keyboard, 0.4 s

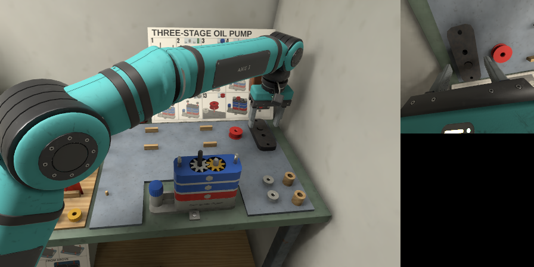R 220 460 641, 0 100 0, -99 0 -13, 70. Camera 512, 3 63 78, 100 -5 0

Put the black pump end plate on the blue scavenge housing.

> f19 s2
